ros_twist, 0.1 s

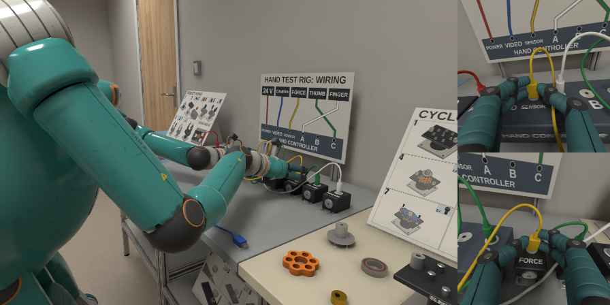R 646 -175 855, 94 0 -33, 6 -98 16, 9, tips 0 -14 144, 12 11 145, -12 13 146. L 642 22 866, 99 7 -13, 5 -98 -17, 9, tips 0 13 145, 12 -13 146, -12 -15 147. Base. Camera 26 -729 1126, 54 80 -25, 83 -56 1

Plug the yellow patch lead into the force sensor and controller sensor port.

right_twist: {linear: {x: 0.003, y: -0.002, z: -0.017}, angular: {x: -0.01, y: 0.02, z: -0.14}}
right_gripper: {position: 0.000}
right_thumb: {thumb_x: 0.000, thumb_y: 0.000, thumb_z: 0.000}
right_index: {index_x: 0.000, index_y: 0.000, index_z: 0.000}
right_middle: {middle_x: 0.000, middle_y: 0.000, middle_z: 0.000}
left_twist: {linear: {x: 0.000, y: 0.000, z: 0.000}, angular: {x: 0.00, y: 0.00, z: 0.00}}
left_gripper: {position: 0.000}
left_thumb: {thumb_x: 0.000, thumb_y: 0.000, thumb_z: 0.000}
left_index: {index_x: 0.000, index_y: 0.000, index_z: 0.000}
left_middle: {middle_x: 0.000, middle_y: 0.000, middle_z: 0.000}
cmd_vel: {linear: {x: 0.000, y: 0.000}, angular: {z: 0.00}}
